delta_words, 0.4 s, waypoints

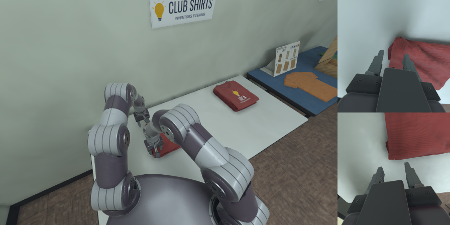R -81 728 315, 0 100 0, 88 0 47, 56. L -177 739 515, 0 100 0, 92 0 40, 52. Base. Camera 840, 0 77 64, 100 0 0

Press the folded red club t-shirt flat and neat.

R left 1 down 13 away 1 tipaway 1 tipright 2 L down 10 near 1 tipaway 1 tipright 2 B500500500
